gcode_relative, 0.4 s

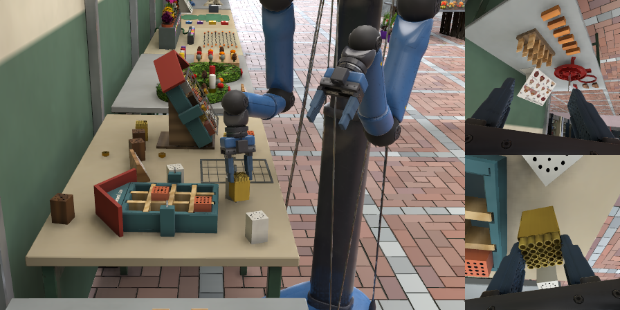R 361 -183 118, 17 19 -97, -75 66 0, 48. L 555 132 406, 69 -12 -71, 17 99 0, 72. Base. Camera 1761 509 797, -83 -43 -36, -46 89 2

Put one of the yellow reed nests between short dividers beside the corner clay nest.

T1 G91 G1 X44.9 Y-29.7 Z51.4 A-0.1 B-0.2 C-5.9 S43.9
